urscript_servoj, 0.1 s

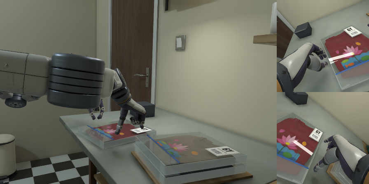R joints 82 38 -91 96 -125 57 -118, 631 -97 864, -1 14 -99, 99 16 2, 72, tips 15 -12 123, 15 106 124, 6 43 74, -10 40 66, -22 39 60. L joints 42 40 -42 111 37 -78 62, 585 159 859, 5 -31 -95, -99 -15 0, 14, tips 15 -32 125, 24 -61 125, 6 -62 126, -10 -40 66, -21 -39 60. Torso joints 619. Base. Camera 245 -830 1118, 49 86 -13, 87 -49 3
servoj([1.4381, 0.6581, -1.5818, 1.6752, -2.1750, 0.9933, -2.0676]) # right
rq_move(65) # right
set_thumb([0.015, -0.012, 0.123]) # right
set_index([0.015, 0.106, 0.124]) # right
set_middle([0.006, 0.043, 0.074]) # right
set_ring([-0.010, 0.040, 0.066]) # right
set_little([-0.022, 0.039, 0.060]) # right
servoj([0.7398, 0.7064, -0.7341, 1.9323, 0.6535, -1.3566, 1.0872]) # left
rq_move(218) # left
set_thumb([0.015, -0.032, 0.125]) # left
set_index([0.024, -0.061, 0.125]) # left
set_middle([0.006, -0.062, 0.126]) # left
set_ring([-0.010, -0.040, 0.066]) # left
set_little([-0.021, -0.039, 0.060]) # left
set_torso([0.619])
set_base([0.000, 0.000, 0.0000])

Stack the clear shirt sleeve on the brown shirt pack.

servoj([1.4298, 0.6787, -1.5835, 1.6960, -2.1700, 0.9930, -2.0635]) # right
set_thumb([0.015, -0.013, 0.123]) # right
set_middle([0.006, 0.043, 0.075]) # right
set_ring([-0.010, 0.040, 0.067]) # right
set_little([-0.021, 0.039, 0.060]) # right
rq_move(217) # left
set_thumb([0.015, -0.032, 0.124]) # left
set_ring([-0.010, -0.041, 0.066]) # left
set_little([-0.021, -0.039, 0.059]) # left
set_base([0.000, 0.000, -0.0002])
